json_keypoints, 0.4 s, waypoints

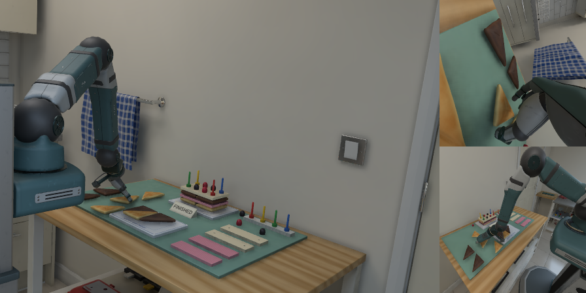R 568 292 39, 53 -21 -82, 37 93 0, 44, tips 15 6 124, 15 87 125, 6 44 74. Base. Camera -469 -996 572, 76 63 -19, 65 -75 10
{"arm": {"points": [504.8, 316.8, 137.6, 556.7, 261.8, 39.1, 580.3, 321.6, 39.1], "thumb": [15.2, 6.2, 124.0], "index": [14.9, 87.3, 125.4], "middle": [6.1, 43.7, 74.0]}, "base": [0.0, 0.0, 0.000]}

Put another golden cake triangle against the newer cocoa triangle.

{"arm": {"points": [504.7, 316.9, 123.5, 556.6, 261.7, 25.1, 580.3, 321.6, 25.1], "thumb": [15.1, 5.8, 124.0], "index": [14.9, 87.6, 125.4], "middle": [6.1, 43.8, 73.2]}, "base": [0.0, 0.0, 0.001]}
